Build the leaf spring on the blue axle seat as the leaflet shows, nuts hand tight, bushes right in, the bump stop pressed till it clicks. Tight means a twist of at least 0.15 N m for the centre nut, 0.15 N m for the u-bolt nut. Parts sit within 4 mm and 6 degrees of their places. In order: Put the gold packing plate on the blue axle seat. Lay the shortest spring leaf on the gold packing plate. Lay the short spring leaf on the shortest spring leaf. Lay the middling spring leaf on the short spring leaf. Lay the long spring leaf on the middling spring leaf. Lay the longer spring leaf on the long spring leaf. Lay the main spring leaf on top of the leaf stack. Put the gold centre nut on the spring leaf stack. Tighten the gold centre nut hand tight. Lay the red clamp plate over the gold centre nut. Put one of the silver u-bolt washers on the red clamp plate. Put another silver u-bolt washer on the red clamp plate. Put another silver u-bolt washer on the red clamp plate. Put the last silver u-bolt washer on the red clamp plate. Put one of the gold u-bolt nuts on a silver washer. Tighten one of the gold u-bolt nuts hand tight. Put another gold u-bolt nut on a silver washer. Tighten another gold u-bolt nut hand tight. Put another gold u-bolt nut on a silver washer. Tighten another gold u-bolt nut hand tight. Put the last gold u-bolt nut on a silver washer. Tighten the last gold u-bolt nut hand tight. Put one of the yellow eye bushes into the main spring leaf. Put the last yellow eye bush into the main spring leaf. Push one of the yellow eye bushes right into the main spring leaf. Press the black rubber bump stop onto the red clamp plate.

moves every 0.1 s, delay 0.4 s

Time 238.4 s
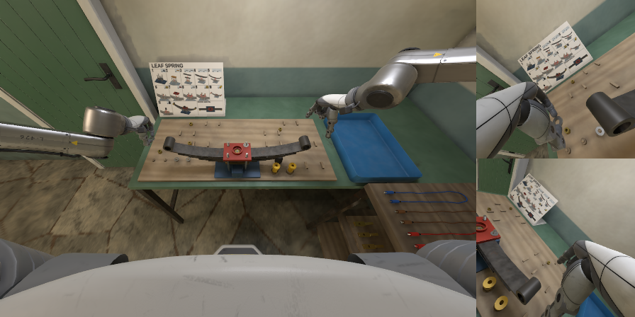C555 R573605361500600500466500594069t509493633i516609635m507547581r489543571e638515283 L406624365500600504504504400008t517466622i518433624m507452568r489454560e356525282 E500555

L548505492t499503502i499496503m500501513r500503511
L531503494t499501502i499499503
Lt500499502i499501502
Li500504501r500500503
Lt501496500i501504500
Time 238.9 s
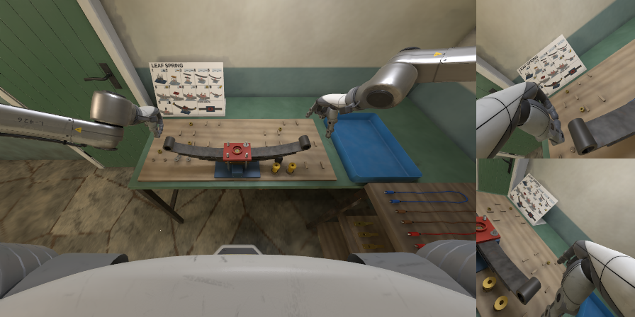C555 R573605361500600500466500594069t509493633i516609635m507547581r489543571e638515283 L427617362499600503504503400000t519457620i520442621m507452568r489454560e363524294 E500555

Lt500498499i500502499
Lt501495498i501505497m500500498r500500498
L499497499
L496491498500500499500t499502499i500498499
L489491498500500497500t498513500i498487500m500500501r500500501
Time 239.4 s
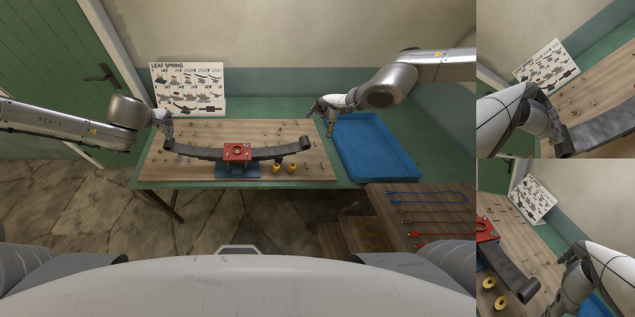C555 R573604361500600500466500594069t509493633i516609635m507547581r489543571e638515283 L432617361499600503504503400000t518457622i520443624m507453580r489457571e365524296 E500555

L476504497501500493500t497518501i497481501r500500502
L465520496501500490500
L463534496500500489500i499492500
L468542497500500490500
L480549497e494530499
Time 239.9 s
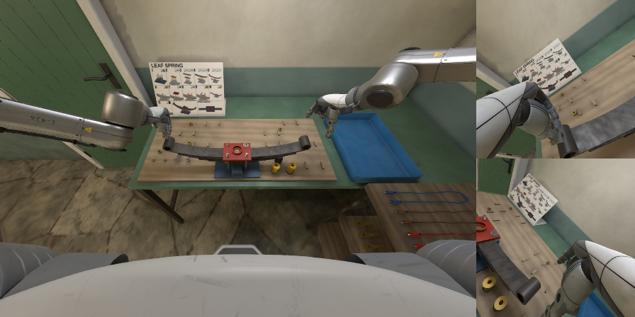C555 R573605361500600500466500594069t509493633i516609635m507547581r489543571e638515283 L429615361502600503504503400002t517463622i519436623m507453579r489457570e360524290 E500555

L491553498501500497500e500534510
L499555498e503540514
L502553500e505544514
L506547504
L510538508
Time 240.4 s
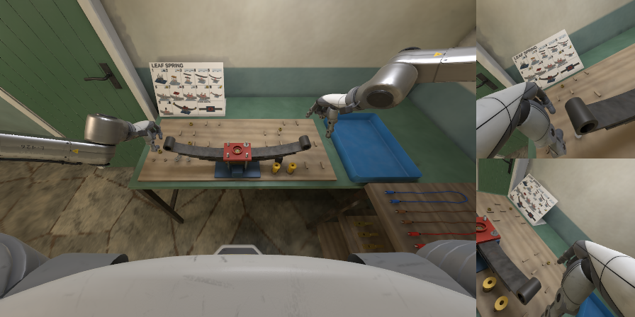C555 R573605361500600501466500594069t509493633i516609635m507547581r489543571e638515284 L415636360516599503504503400020t516474623i517424624m507453580r489457571e355538284 E500555

L513524511
L512511511
L508502507
hold
hold
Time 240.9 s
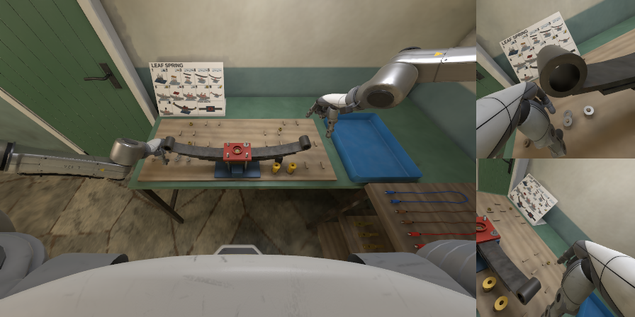C555 R573604361500600500466500594069t509493633i516609635m507547581r489543571e638515283 L418660362518598503504503400020t516474623i517424624m507453580r489457571e359557291 E500555

hold
hold
hold
hold
L500505499
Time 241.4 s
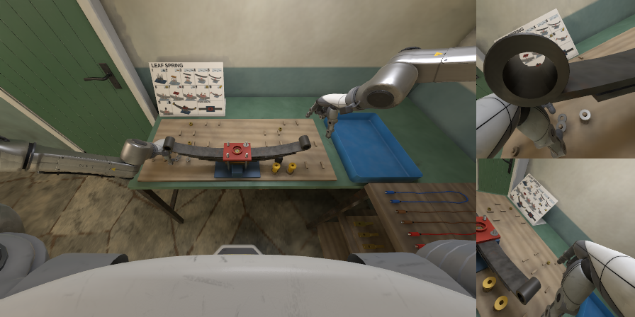C555 R573604361500600500466500594069t509493633i516609635m507547581r489543571e638515283 L420661365517598504504503400020t516474623i517424624m507453580r489457571e360558293 E500555

L500511498
L500513498
L500511499
hold
L500502499
L500499499500500501500
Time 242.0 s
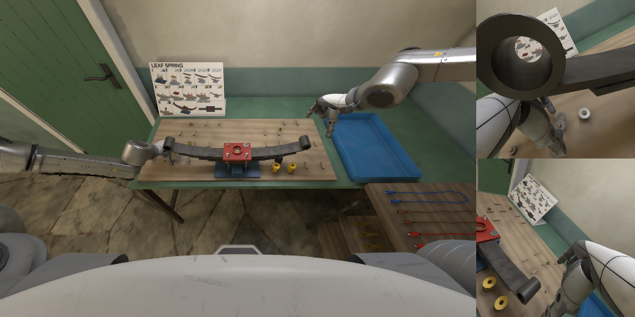C555 R573605361500600500466500594069t509493633i516609635m507547581r489543571e638515283 L420665365517598504504503400020t516474623i517424624m507453580r489457571e360561293 E500555

hold
hold
Lt500497500i500502500
Lt501494500i501505500
hold
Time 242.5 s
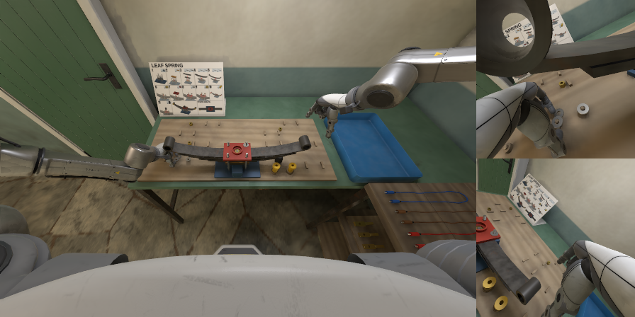C555 R573604361500600500466500594069t509493633i516609635m507547581r489543571e638515283 L420667365517599504504503400020t516474623i517424624m507453580r489457571e361562293 E500555

Lt501494500i501505500
Lt501494500i500505500
Lt501494500i500505500
Lt501494500i500505500
Lt500497499i500502499
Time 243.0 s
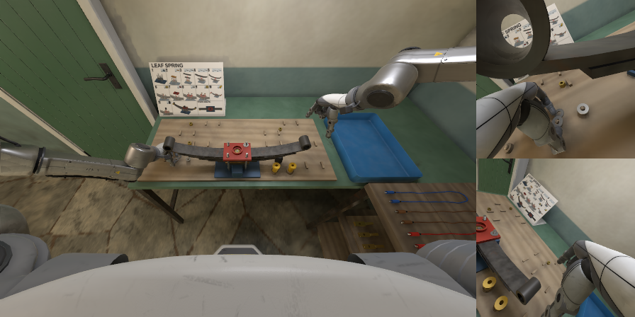C555 R573604361500600500466500594069t509493633i516609635m507547581r489543571e638515283 L420667365517599504504503400011t517468623i518429624m507453580r489457571e361562293 E500555

Lt500495498i501505498m500500498r500500498
Li501505497m500500496r500500497
Lt500493498i501507498r500500497
Lt500492497i501508497m500500497r500500497
Lt501492497m500500497r500500497
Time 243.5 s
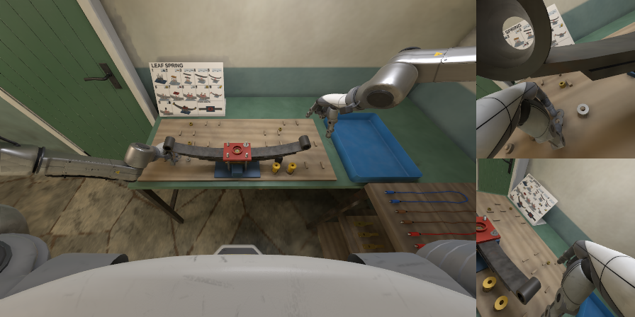C555 R573605361500600500466500594069t509493633i516609635m507547581r489543571e638515283 L420667365517599504504503400006t517464623i518432624m507453579r489457571e361562293 E500555

Lt501491497i502509496m500500497r500500497
Lt501492498i502508497m500500497r500500497
L500499499t501491497i502509496m500500497r500499497
L500493499t500491497m500500497r500499497e501493503
L499486500t501492498i501508497m500500497e500487503
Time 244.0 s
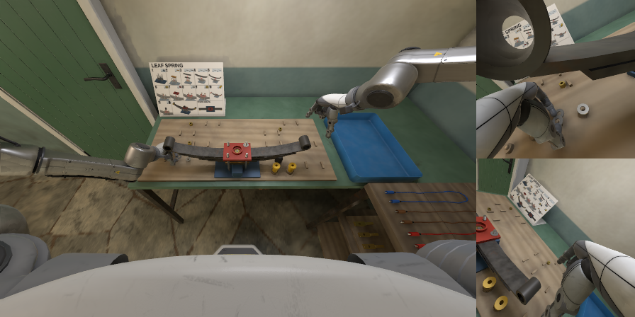C555 R573605361500600500466500594069t509493633i516609635m507547581r489543571e638515283 L420667365517599504504503400006t517464623i518432624m507453574r489457566e361562293 E500555

L495482500t500495498i500506498m500499498r500499498
L491482499i500505498m500499500r500499500
L485479499t500496498m500500502r500499501
L482476499r500500502
L486470499
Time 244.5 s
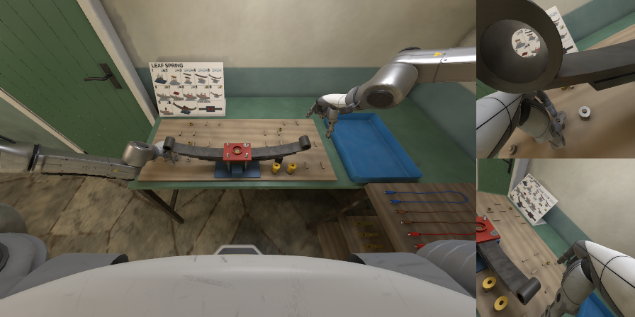C555 R573605361500600500466500594069t509493633i516609635m507547581r489543571e638515283 L419663365517599504504503400005t517464623i518432624m507452569r489455562e360558293 E500555

L493463500e497470494
L499460499e499468496
L501460499t500495499m500500501r500500501e499468495
L501461499t500494499i501506498r499500500e500469495
L500463499t500495499i501505498m500500499r500500499
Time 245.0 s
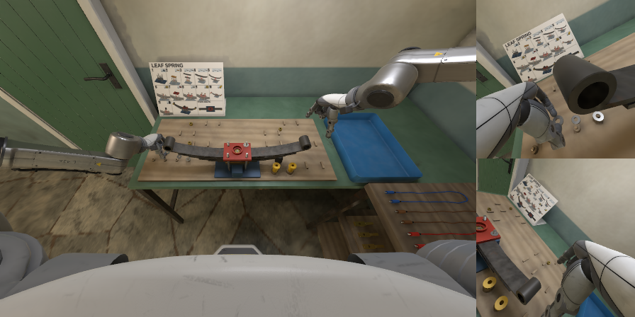C555 R573604361500600500466500594069t509493633i516609635m507547581r489543571e638515283 L413649365517598504504503400006t517464622i518432624m507452571r489455563e356546288 E500555

L500464499t500495498m500500499
L500464499t500495498r500500501
L503464499t500495498m500500501r500500501
L506466498t500495498
L514471497t500495498
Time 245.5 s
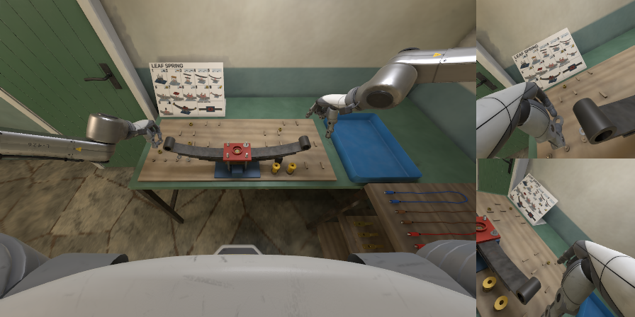C555 R573605361500600500466500594069t509493633i516609635m507547581r489543571e638515283 L413629365517598504504503400006t517464623i518432624m507452571r489455563e355531283 E500555

L521478496
L532489494e509493516
L540497492e513498525
L544504491e516504531
L546508491t500494498i501506497e519509535
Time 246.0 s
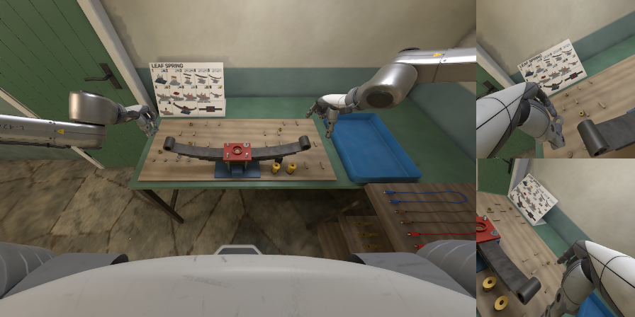C555 R573605361500600500466500594069t509493633i516609635m507547581r489543571e638515284 L418614364517598504504503400006t517464623i518432624m507452572r489455564e356523280 E500555

L546510491t500493498i501507497m500500499r500500499e520511536
L545510491t500493498i501508497m500499498r500499498e523511537
L543510491t500492498m500499497e525511536
L542509492t501491497i502509496r500499498e528512535
L541508492t501491497m500500498e529512533
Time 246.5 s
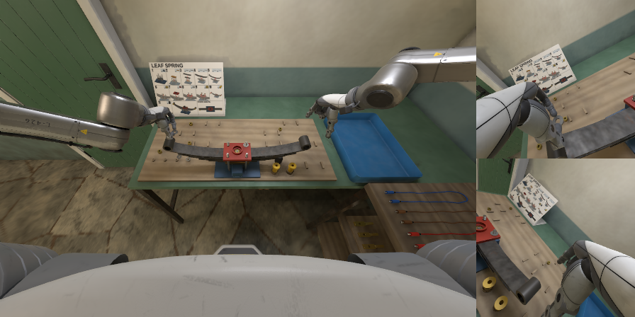C555 R573605361500600500466500594069t509493633i516609635m507547581r489543571e638515283 L441615360517599504504503400006t517464623i518432624m507452572r489455564e364524295 E500555

L540508491t500491497e529512531
L538508491t500491497r500500499e531512529
L538508492t500491497e533512528
L538508493501500501500t500491496e536512528
L537508492t500493497i501507497e535514525
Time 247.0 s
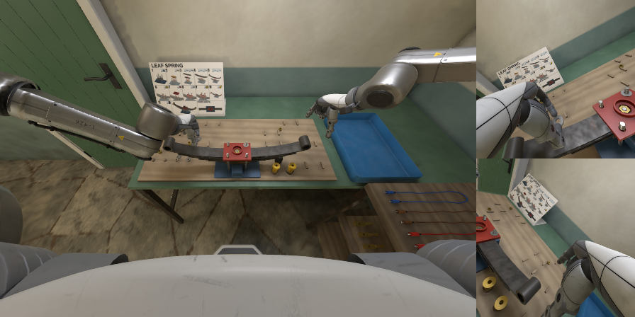C555 R573605361500600500466500594069t509493633i516609635m507547581r489543571e638515283 L462621356517599504504503400006t517464623i519432624m507451568r489454561e378530312 E500555

L537508492t500494498i500506498e536512523
L537508492t500495499i500505498m500500502r500500501e537511521
L537507493t500495499r500501502e538510519
L536508492t500495498m500501503r500501503e537513516
L536507493t500495498e538511514
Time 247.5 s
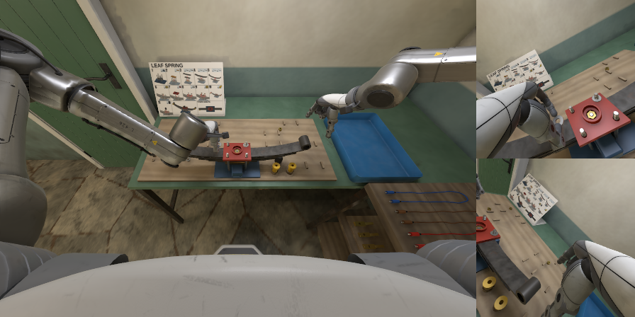C555 R573605361500600500466500594069t509493633i516609635m507547581r489543571e638515283 L482625353516599504504503400006t517464623i518432624m507451568r489454560e396536326 E500555

L534507492t500495498i501505498
L528505494t500495498m500500501r500500501
L520504495t500495498
L510502497t500495498
hold
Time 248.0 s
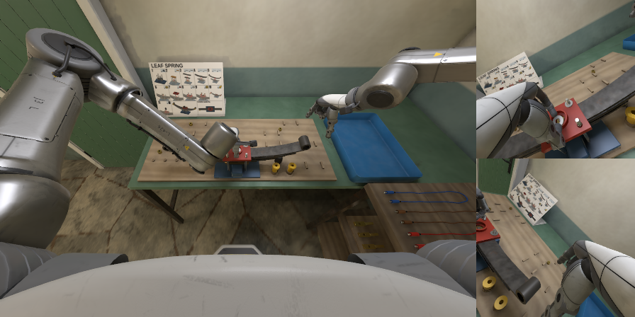C555 R573605361500600500466500594069t509493633i516609635m507547581r489543571e637515283 L502630349515599504504504400006t517464623i518432624m507452571r489455563e416542334 E500555

hold
hold
hold
hold
hold
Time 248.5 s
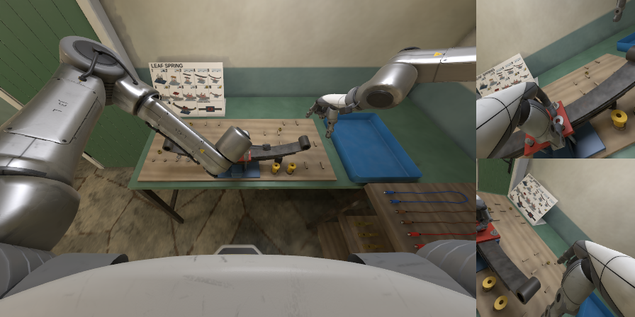C555 R572605361500600500466500594069t509493633i516609635m507547581r489543571e637515283 L507631348516599504504504400006t517464623i518432624m507452572r489455564e421545335 E500555

hold
hold
Lt500495499
L498499499
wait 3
L498504498
L497509498
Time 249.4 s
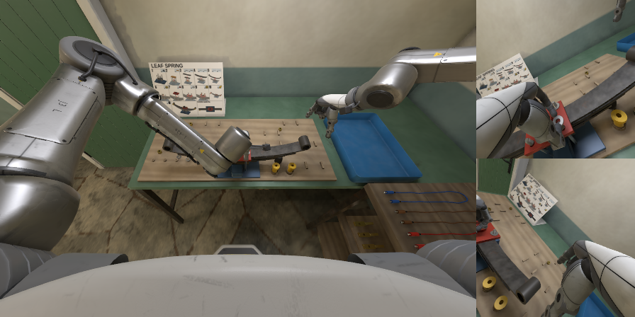C555 R572605361500600500466500594069t509493633i516609635m507547581r489543571e637515283 L507631348516599504504504400006t517464623i518432624m507452572r489455564e421545335 E500555

L498512498
L499513499e504509501
L499511499
L499508499
hold
L498501499
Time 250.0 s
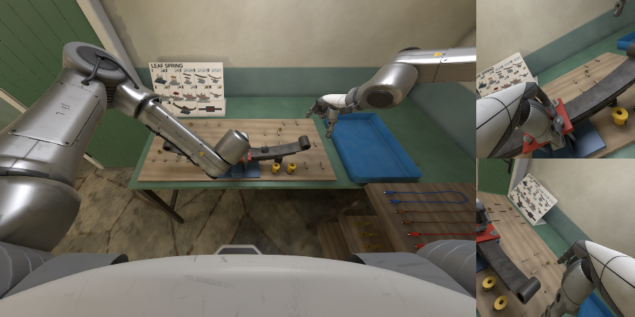C555 R572605361500600500466500594069t509493633i516609635m507547581r489543571e637515283 L507635348516599504504504400005t517464623i518432624m507452572r489455564e421549335 E500555

hold
hold
Lt500495498
Lt500494498i501506497m500500499r500500499
Lt500493498i501507497m500500498r500500498
